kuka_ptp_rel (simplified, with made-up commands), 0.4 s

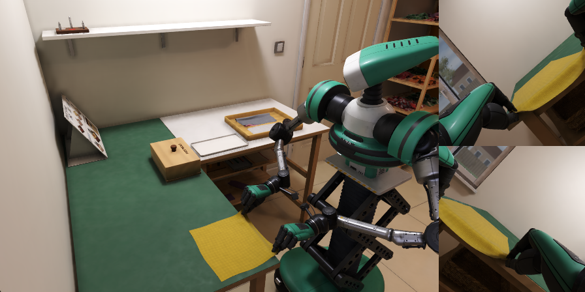R joints 21 44 -59 116 -46 -55 85, 501 -107 12, 66 1 -75, 74 10 66, 0, tips 13 40 125, 17 50 125, 6 45 63, -10 43 56, -22 41 51. L joints 39 48 -78 115 -42 -64 95, 503 109 9, 67 1 -74, -74 9 -66, 0, tips 15 -39 125, 16 -52 126, 6 -45 63, -10 -43 56, -22 -42 51. Torso joints 245. Base. Camera 1017 700 815, -40 -79 -47, -89 45 0

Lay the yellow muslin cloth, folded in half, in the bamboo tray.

R: PTP_REL {A1 1.27, A2 1.03, A3 1.10, A4 3.46, A5 5.72, A6 -1.50, A7 -4.51}
R: GRIP(0.3)
L: PTP_REL {A1 1.60, A2 1.54, A3 1.64, A4 3.42, A5 5.88, A6 0.33, A7 -3.98}
